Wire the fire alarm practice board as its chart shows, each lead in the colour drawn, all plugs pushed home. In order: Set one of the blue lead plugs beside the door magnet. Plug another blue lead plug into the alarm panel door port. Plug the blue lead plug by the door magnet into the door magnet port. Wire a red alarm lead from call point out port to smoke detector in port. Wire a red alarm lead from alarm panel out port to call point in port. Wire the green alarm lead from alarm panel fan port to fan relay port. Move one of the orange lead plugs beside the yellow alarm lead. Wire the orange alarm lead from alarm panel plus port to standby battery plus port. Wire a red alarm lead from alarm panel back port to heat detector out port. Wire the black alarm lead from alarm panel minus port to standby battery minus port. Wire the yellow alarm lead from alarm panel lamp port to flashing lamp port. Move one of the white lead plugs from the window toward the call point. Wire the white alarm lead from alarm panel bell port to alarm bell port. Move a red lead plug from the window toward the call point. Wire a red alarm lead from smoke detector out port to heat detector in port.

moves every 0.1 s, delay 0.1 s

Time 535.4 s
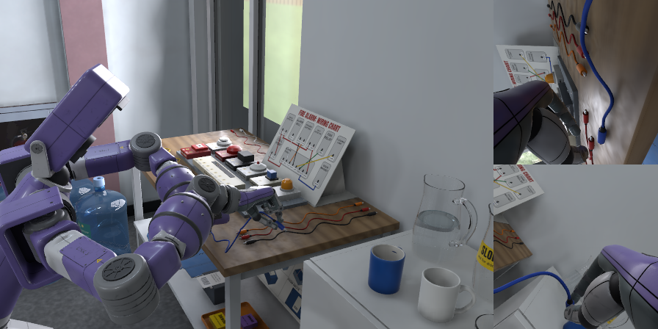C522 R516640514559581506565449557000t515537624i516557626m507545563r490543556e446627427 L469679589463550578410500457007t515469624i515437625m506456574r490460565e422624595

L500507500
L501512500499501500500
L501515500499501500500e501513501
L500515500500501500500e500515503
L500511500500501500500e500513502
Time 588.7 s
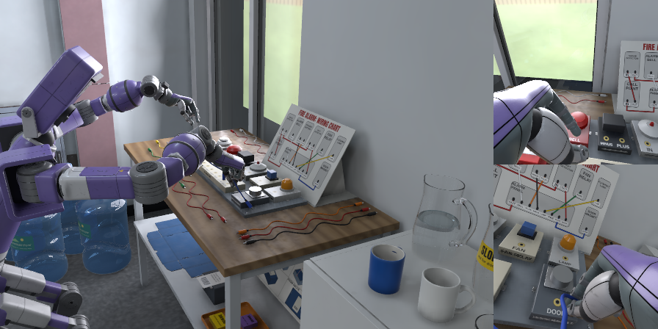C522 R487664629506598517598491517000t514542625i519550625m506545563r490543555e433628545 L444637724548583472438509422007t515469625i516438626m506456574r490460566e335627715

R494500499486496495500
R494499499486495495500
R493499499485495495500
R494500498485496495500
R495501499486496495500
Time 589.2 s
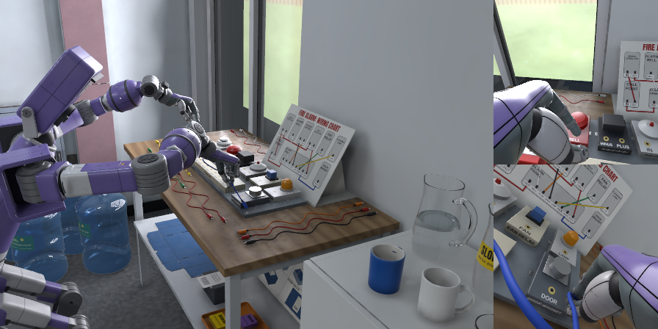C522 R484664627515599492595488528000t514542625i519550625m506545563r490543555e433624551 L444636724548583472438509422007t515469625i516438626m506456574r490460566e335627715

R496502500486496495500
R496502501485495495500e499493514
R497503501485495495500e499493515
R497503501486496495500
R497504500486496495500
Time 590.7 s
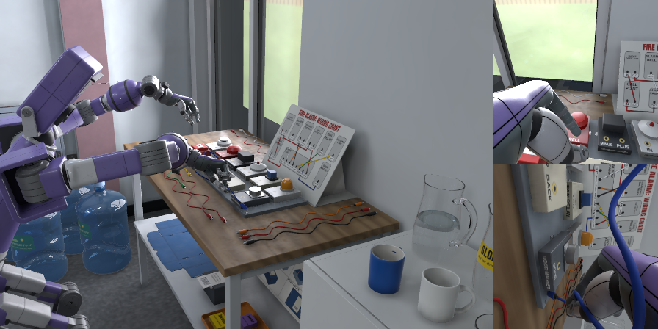C522 R480668625550555433581498558000t514542625i519550625m506545563r490543555e431620571 L444637724548583472438509422007t515469625i516438626m506456574r490460566e335627715

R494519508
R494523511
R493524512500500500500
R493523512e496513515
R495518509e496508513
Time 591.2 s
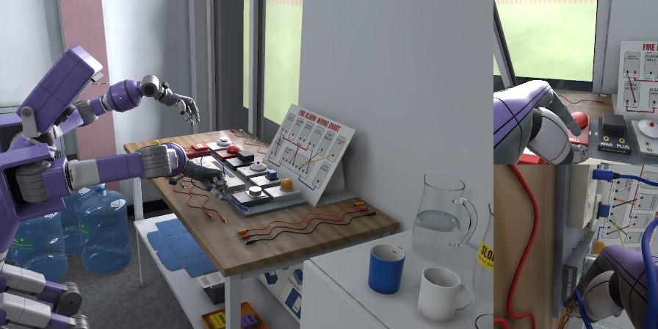C522 R477679630552550430580500560000t514542625i519550625m506545563r490543555e430626578 L444636724548583472438509422007t515469625i516438626m506456574r490460566e335627715

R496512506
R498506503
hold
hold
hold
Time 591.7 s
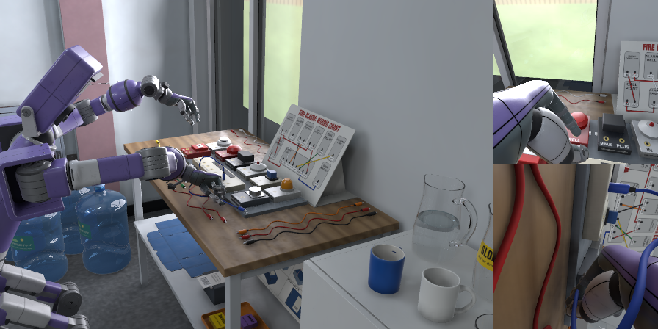C522 R475683632552550431580500560000t514542625i519550625m506545563r490543555e428629582 L444637724548583472438509422007t515469625i516438626m506456574r490460566e335627715

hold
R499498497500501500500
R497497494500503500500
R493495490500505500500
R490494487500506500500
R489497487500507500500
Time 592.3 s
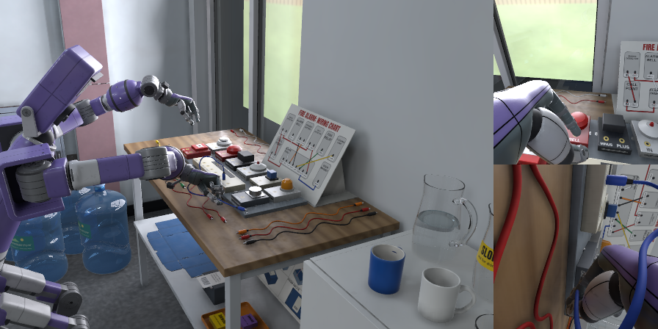C522 R473682629548550428583500556000t514542625i519550625m506545563r490543555e429628581 L444637724548583472438509422007t515469625i516438626m506456574r490460566e335627715

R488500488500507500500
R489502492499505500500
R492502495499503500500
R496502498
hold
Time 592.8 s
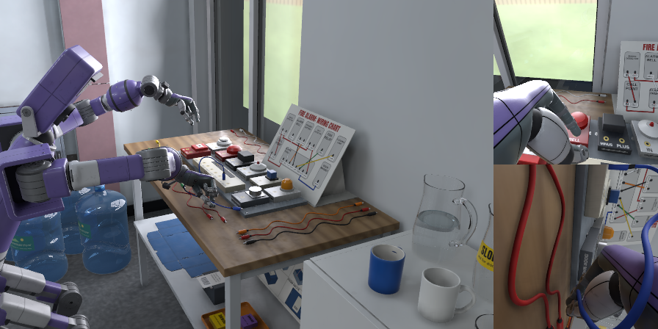C522 R468682624542550424587500548000t514542625i519550625m506545563r490543555e429629579 L444637724548583472438509422007t515469625i516438626m506456574r490460566e335627715

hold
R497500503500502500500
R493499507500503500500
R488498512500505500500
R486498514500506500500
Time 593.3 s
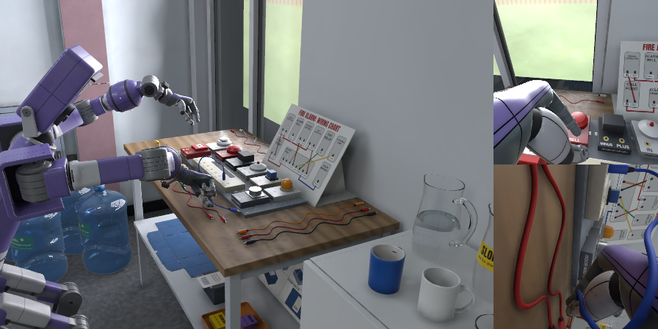C522 R466682626539550423589500545000t514542625i519550625m506545563r490543555e429629581 L444636724548583472438509422007t515469625i516438626m506456574r490460566e335627715

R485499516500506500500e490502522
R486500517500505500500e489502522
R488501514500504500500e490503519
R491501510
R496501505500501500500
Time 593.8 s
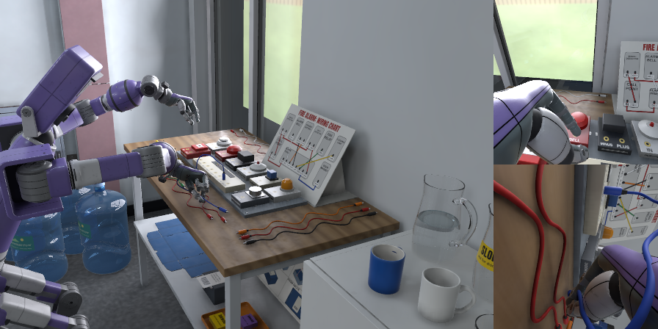C522 R458682634532550419593500537000t514542625i519550625m506545563r490543555e424631592 L444636724548583472438509422007t515469625i516438626m506456574r490460566e335627715

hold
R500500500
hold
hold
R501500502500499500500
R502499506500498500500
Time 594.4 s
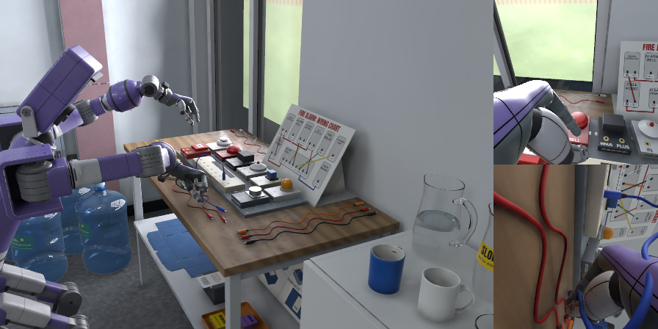C522 R457682635532550419593500537000t514542625i519550625m506545563r490543555e423632594 L444636724548583472438509422007t515469625i516438626m506456574r490460566e335627715

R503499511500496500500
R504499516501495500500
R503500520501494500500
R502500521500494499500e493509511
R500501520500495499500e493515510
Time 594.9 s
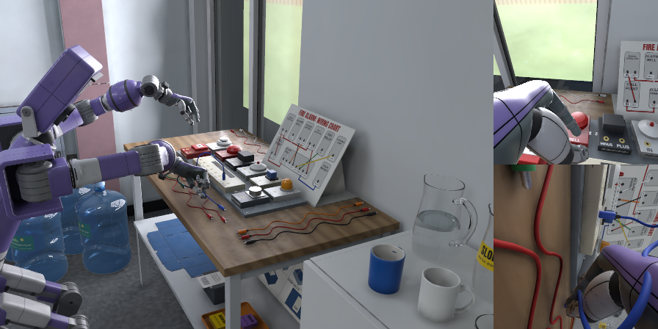C522 R459681641537551422590500543000t514542625i519550625m506545563r490543555e420632597 L444636724548583472438509422007t515469625i516438626m506456574r490460566e335627715

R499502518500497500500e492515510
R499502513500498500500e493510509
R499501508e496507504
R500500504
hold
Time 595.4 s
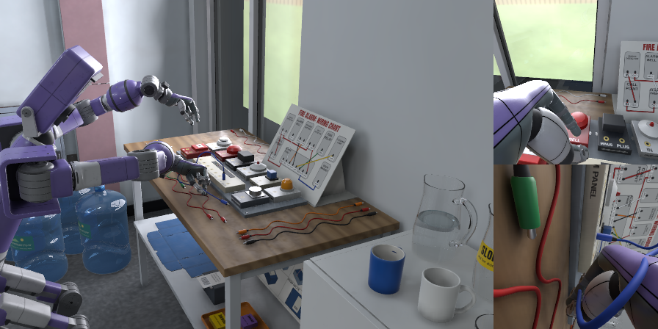C522 R459682650541550424588500548000t514542625i519550625m506545563r490543555e417638602 L444637724548583472438509422007t515469625i516438626m506456574r490460566e335627715

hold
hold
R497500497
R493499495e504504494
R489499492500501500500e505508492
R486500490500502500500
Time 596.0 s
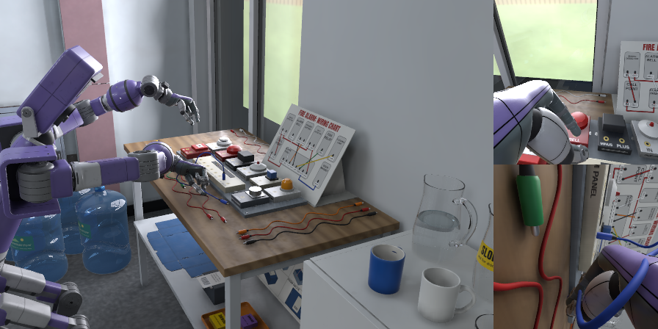C522 R458682649542550424588499548000t514542625i519550625m506545563r490543555e418639601 L444636724548583472438509422007t515469625i516438626m506456574r490460566e335627715

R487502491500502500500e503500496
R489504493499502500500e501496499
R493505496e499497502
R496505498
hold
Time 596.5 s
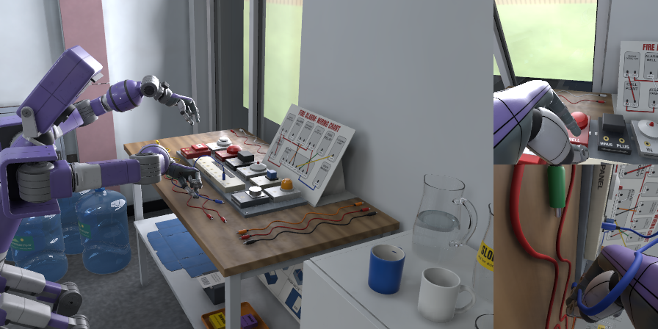C522 R452683645540550423589500545000t514542625i519550625m506545563r490543555e419639599 L444637724548583472438509422007t515469625i516438626m506456574r490460566e335627715

hold
R500500500
hold
hold
Rt502507497i499493497m500499503r500499503
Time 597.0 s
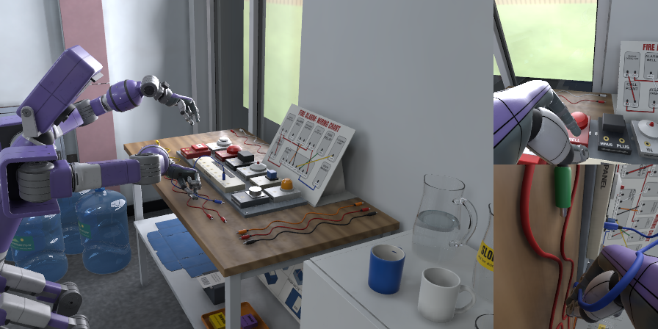C522 R451684645539550423589500545000t514542625i519550625m506545563r490543555e419640599 L444637724548583472438509422007t515469625i516438626m506456574r490460566e335627715

Rt501494499i497506500m500499506r500499505
Rt501486500i497516501m500498508r500496507
Rt501487500i498518501m500499508r500498507
Ri498511500m500500505r500499506
Rt500496500i499504499r500501503
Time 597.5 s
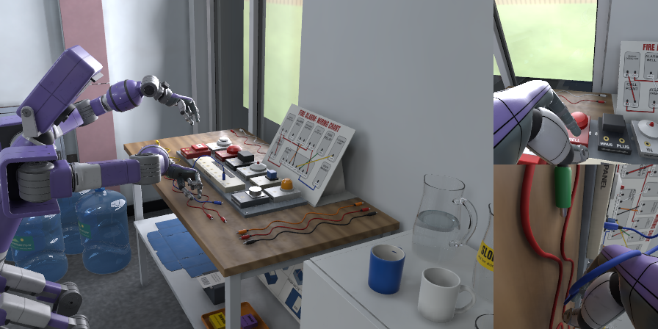C522 R451684645539550423589500545008t515530624i516564626m506543572r490539563e419640599 L444636724548583472438509422007t515469625i516438626m506456574r490460566e335627715

hold
Rm500500501
hold
hold
hold
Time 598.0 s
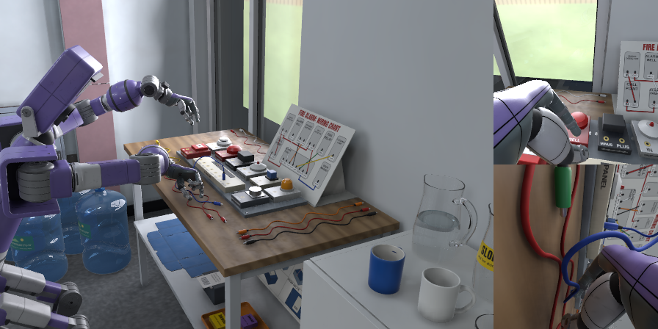C522 R451684645539550423589500545014t515526624i515567625m506543574r490540566e419640599 L444636724548583472438509422007t515469625i516438626m506456574r490460566e335627715

R500498500
R500495500
R500490500e501489500
R501484500500499500500e502483500
R501480500500498501500e504482495
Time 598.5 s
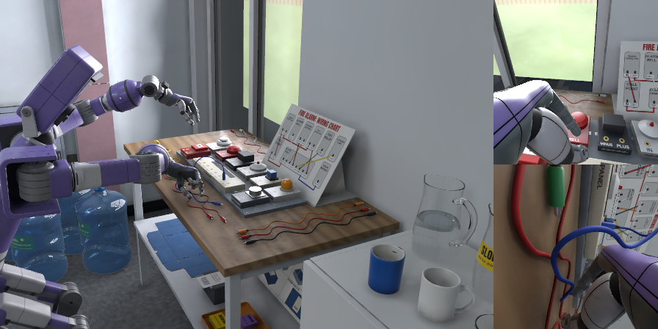C522 R451682645539550423589500545014t515526624i515567625m506543575r490540566e419638599 L444637724548583472438509422007t515469625i516438626m506456574r490460566e335627715

R504484498500494501500e507484491
R508491498500489500500
R510497497500486500500
R511500496500485500500
R512500496500485500500
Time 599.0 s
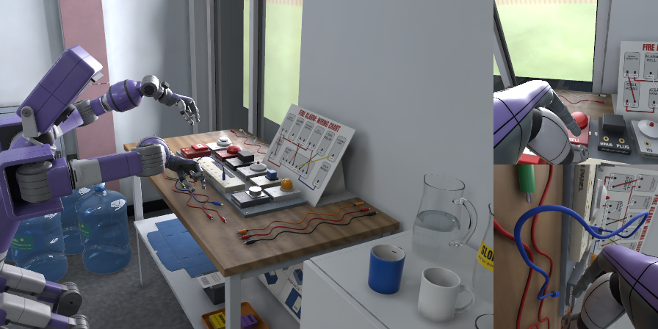C522 R455675644550550429581500558014t515526624i515567625m506543575r490540566e423630593 L444636724548583471438509422007t515469625i516438626m506456574r490460566e335627715

R512500497500484500500
R512500497500484500500
R512501496500485501500
R512503496500486501500
R513504496500486500500
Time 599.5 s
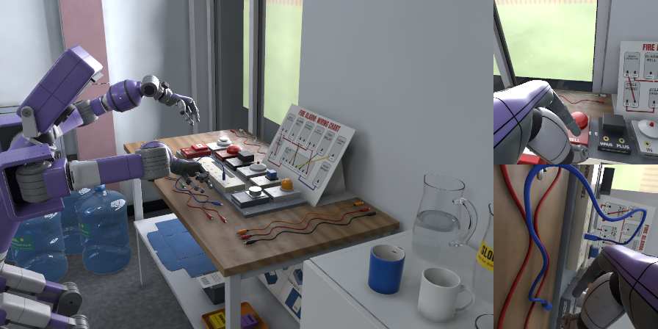C522 R461675643567550445564500577014t515526624i515567625m506543575r490540566e429628580 L444636724548583471438509422007t515469625i516438626m506456574r490460566e335627715

R514505496500487500500e506496477
R514506496501489500500e505498478
R511506497501491500500e503498484
R507505498500494500500e502499489
R504502499500497500500e501500495
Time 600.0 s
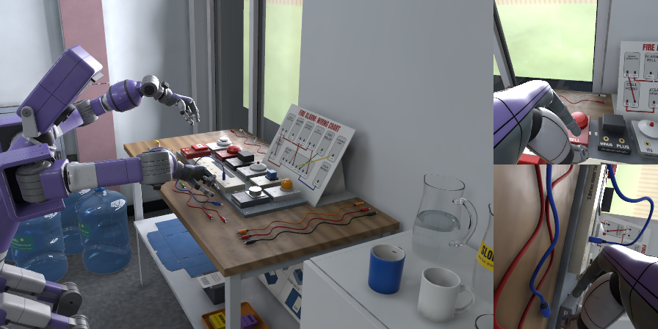C522 R469678642578550463543500590014t515526624i515567625m506543575r490540566e432626568 L444636724548583471438509422007t515469625i516438626m506456574r490460566e335627715

Re501502496
R500499500
hold
R500500500t500503500i500498500
R500503498t500505500i500496500
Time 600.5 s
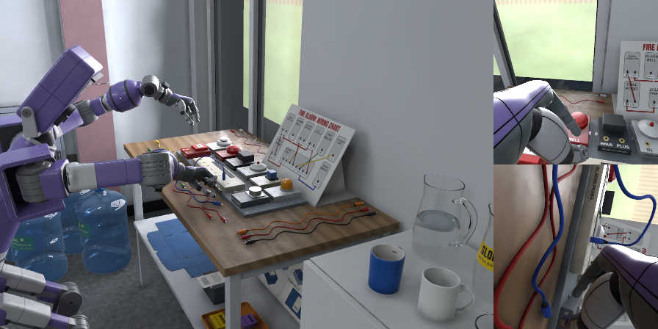C522 R470679642579550465540500591014t515526624i515567625m506543575r490540566e433627567 L444636724548583472438509422007t515469625i516438626m506456574r490460566e335627715

R499507496i500496500
R498512494500499500500
R498515493t500507498i501494498m500500498r500500498
R498514494t500501500i500499500m500500499r499500500
R498511497t500504499i500496499m500500499r500500499
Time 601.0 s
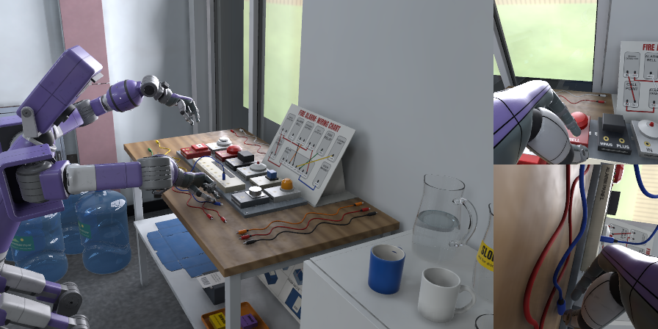C522 R469683639579550466540500592005t515532624i515562625m506543574r490540566e433629565 L444636724548583472438509422007t515469625i516438626m506456574r490460566e335627715

R499508498t501507498i501493498m500500497r500500497
R500505499t500498501i500501501m500500501r500500501
Rt500495501r500500502
Rt500495501i499504501
hold
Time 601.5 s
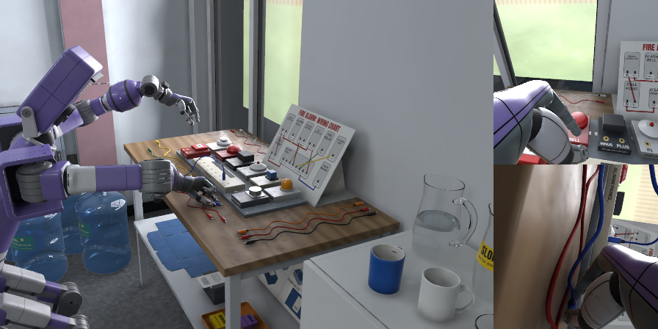C522 R468687638580550466540500592004t515533624i516561625m507543574r490540565e433632564 L444636724548583472438509422007t515469625i516438626m506456574r490460566e335627715

Rt500499500
Rt501500500
Ri500502501
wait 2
Rt500504500i500495500
Rt500505500i501493500
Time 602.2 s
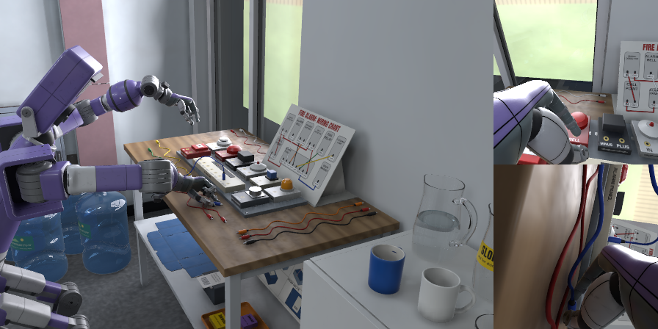C522 R468687638579550466540500592007t515531624i515563626m506543574r490540566e433632564 L444636724548583472438509422007t515469625i516438626m506456574r490460566e335627715

Ri501492499
Rt500504500i501491499
Rt500502499i501494498
Rt501506498i502491497m500500499r500500499
Rt501511496i502488495m500500497r500500497
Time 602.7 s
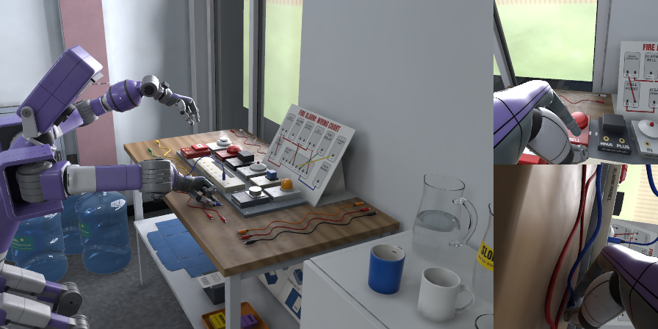C522 R468687638580550466540500592001t515534625i516558627m506543574r490540566e433632565 L444636724548583472438509422007t515469625i516438626m506456574r490460566e335627715

Rt501512496i502487495
R500501500m500500497r500500497
Rm500500497r500500497
Rm500500497
Rm500500497r500500497
